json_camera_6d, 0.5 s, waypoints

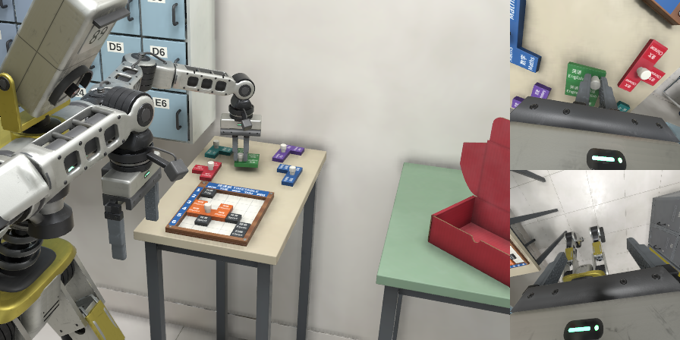R -189 98 1119, -2 89 45, -29 43 -86, 110. L -41 -39 1986, -2 89 45, -100 -4 3, 16. Base. Camera 1709, 2 -89 -45
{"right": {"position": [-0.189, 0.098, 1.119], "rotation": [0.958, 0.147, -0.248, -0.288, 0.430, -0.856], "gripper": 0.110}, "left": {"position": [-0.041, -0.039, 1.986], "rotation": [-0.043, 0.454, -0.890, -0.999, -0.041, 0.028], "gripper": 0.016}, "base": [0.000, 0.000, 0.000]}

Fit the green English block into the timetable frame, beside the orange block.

{"right": {"position": [-0.189, 0.098, 1.119], "rotation": [0.958, 0.147, -0.248, -0.287, 0.431, -0.856], "gripper": 0.110}, "left": {"position": [-0.036, -0.067, 1.952], "rotation": [-0.318, 0.426, -0.847, -0.948, -0.162, 0.274], "gripper": 0.000}, "base": [0.000, 0.000, 0.000]}
